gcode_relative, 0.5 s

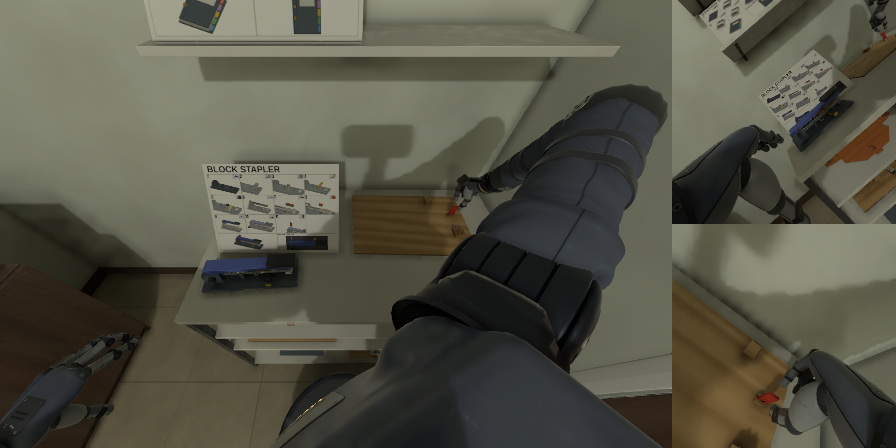R 272 -790 888, 0 0 -100, 75 -67 0, 16, tips 16 25 124, 15 68 125, 7 43 74, -10 40 66, -21 39 60. L 424 225 957, 27 -32 -91, -58 70 -42, 96, tips 15 12 123, 21 -106 124, 4 -106 125, -13 -107 122, -28 -104 102. Base. Head -41 49. Camera 109 -50 1467, 49 -42 -76, -65 -76 0

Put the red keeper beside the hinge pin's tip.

T1 G91 G1 X3.1 Y-2.2 Z-11.1 A0.4 B-0.3 C0.5 S6.4
T1 M100 (thumb) -0.8 6.5 -1.0
T1 M100 (index) 0.2 -6.6 -0.9
